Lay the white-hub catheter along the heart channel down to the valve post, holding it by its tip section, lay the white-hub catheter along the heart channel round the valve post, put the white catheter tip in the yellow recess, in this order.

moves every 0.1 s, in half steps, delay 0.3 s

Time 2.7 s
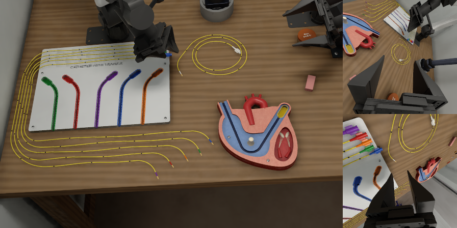C559 R480727430540587471591459505037 L553702422409540495478462590075

R504532498483476529500
R504528496483476529500
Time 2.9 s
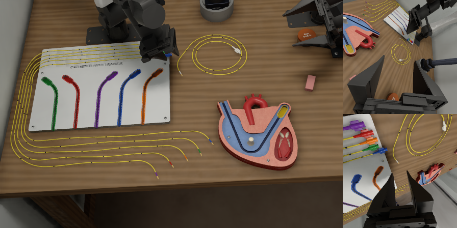C559 R480730430534589470594469514034 L553702422409540495478462590075

R506522494483478525500
R510512490485482519500
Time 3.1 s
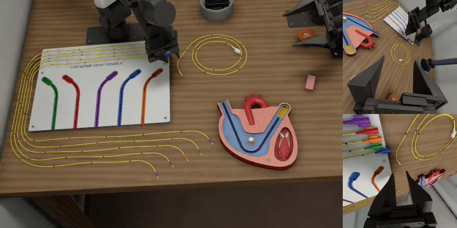C559 R481733430528590467595479523031 L553702422409540495478462590075

R510506490487486514500
R508502492492490510497
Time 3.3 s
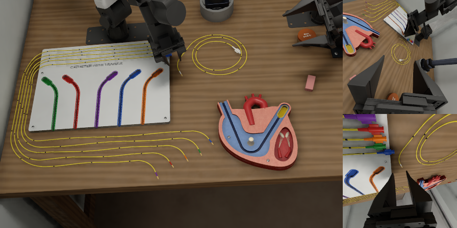C559 R481736429522591464595490531031 L553702422409540495478462590075

R508500492494494506500
R508500492494494504500
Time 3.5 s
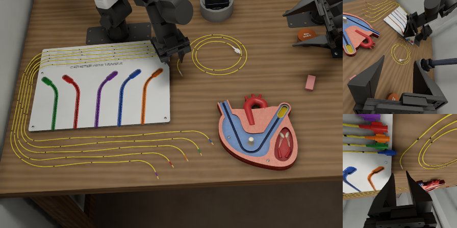C559 R482737429518590461593496536031 L553702422409540495478462590075

hold
hold
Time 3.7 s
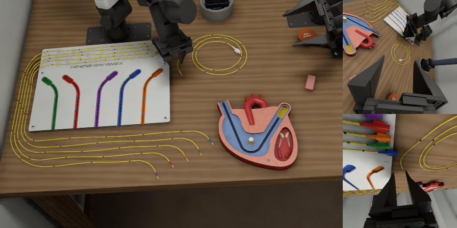C559 R482737429517590461593499537028 L553702422409540495478462590075

hold
R506500492500500500500
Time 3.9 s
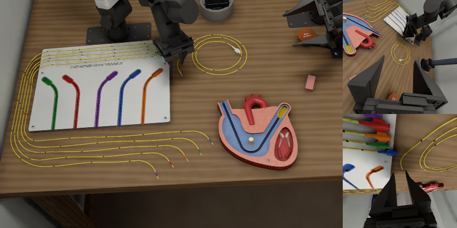C559 R482737428517590460592500539028 L553702422409540495478462590075

R508502490504500500495
R512508488508498500500
R515512487508500502496
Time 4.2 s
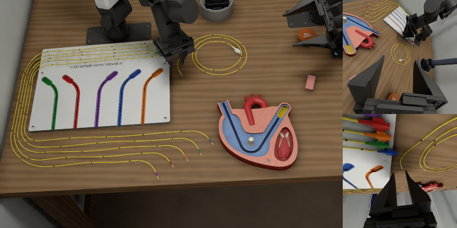C559 R482737428517590460592500538028 L553702422409540495478462590075

R512516488508500502500
R510516490510500502500
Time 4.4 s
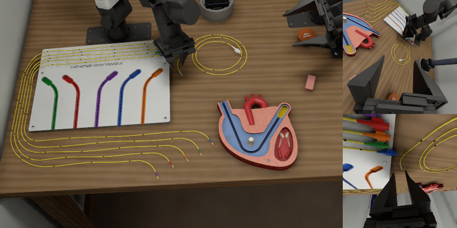C559 R483738428516591462592500539023 L553702422409540495478462590075

R504520496508500502500
R498522500506500502497
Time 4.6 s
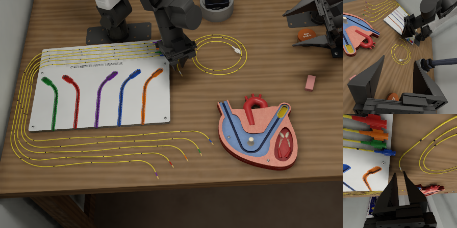C559 R483740427515592465592500539020 L553702422409540495478462590075

R498520502
R496518502
